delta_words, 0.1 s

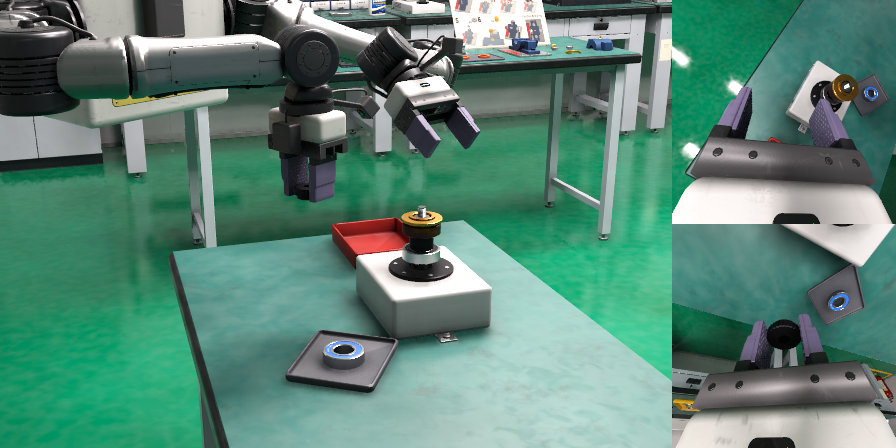R -41 334 1120, 0 100 -1, 74 -1 -68, 36. L 162 310 1277, 50 60 -63, -78 0 -62, 72. Base. Camera 521, -1 33 95, 100 2 0

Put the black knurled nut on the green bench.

R left 28 down 47 near 3 cw 9 close 10 L left 32 up 3 near 44 tipnear 1 cw 5 B500500500
